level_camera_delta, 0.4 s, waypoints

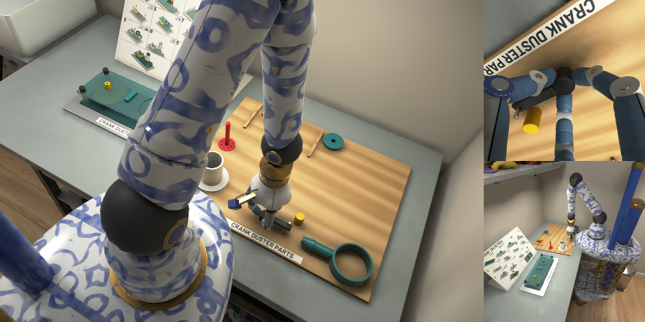R 108 744 420, 0 100 0, -1 0 100, 19, tips 0 -18 146, 15 8 146, -15 8 146. Base. Camera 785, 6 79 61, 100 -7 0

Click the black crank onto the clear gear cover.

R473439535500500500485t500507497i492496495m508496495 B500500500
